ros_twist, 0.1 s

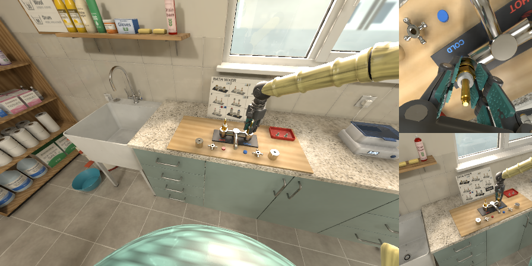R 777 -187 112, 0 0 -100, 79 61 0, 27. Base. Camera 133 12 612, 74 12 -66, 16 -99 0

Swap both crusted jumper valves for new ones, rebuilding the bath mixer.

twist: {linear: {x: 0.000, y: 0.000, z: 0.009}, angular: {x: -0.02, y: 0.03, z: -1.93}}
gripper: {position: 0.000}
cmd_vel: {linear: {x: 0.000, y: 0.000}, angular: {z: 0.00}}
